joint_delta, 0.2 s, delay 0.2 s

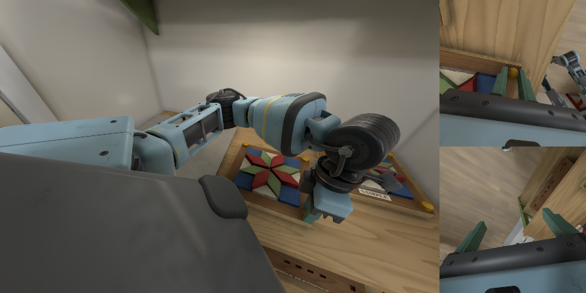R joints 158 35 -86 108 -56 102 -102, 412 -132 1062, 0 0 -100, 0 100 0, 110. L joints 120 43 -76 121 -88 100 32, 441 167 861, 0 -1 -100, -71 -70 0, 21. Torso joints 291. Base. Head 68 39. Camera 181 80 1203, 29 72 -63, 93 -37 0

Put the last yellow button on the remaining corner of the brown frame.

L501498498501498503502515 B500500500 E499500
